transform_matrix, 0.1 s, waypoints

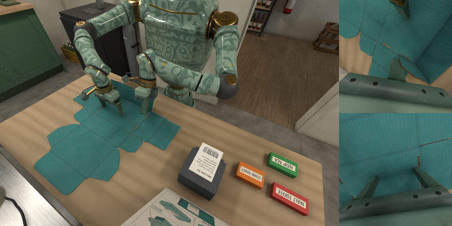R 535 -73 15, 0 0 -100, 1 -100 0, 99. L 494 93 58, 31 3 -95, -93 -22 -30, 0. Base. Camera 829 408 550, -58 -33 -74, -52 86 2
right matrix: 1.000 0.005 0.000 0.535 0.005 -1.000 -0.003 -0.073 0.000 0.003 -1.000 0.015; gripper: 0.099
left matrix: 0.219 -0.927 0.305 0.494 -0.975 -0.221 0.030 0.093 0.040 -0.304 -0.952 0.058; gripper: 0.000
base: 0.000 0.000 0.000

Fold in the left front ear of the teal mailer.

right matrix: 1.000 0.007 -0.008 0.535 0.006 -0.999 -0.041 -0.073 -0.008 0.041 -0.999 0.003; gripper: 0.100
left matrix: 0.435 -0.863 0.257 0.529 -0.898 -0.435 0.062 0.112 0.058 -0.258 -0.964 0.055
base: 0.000 0.000 -0.001
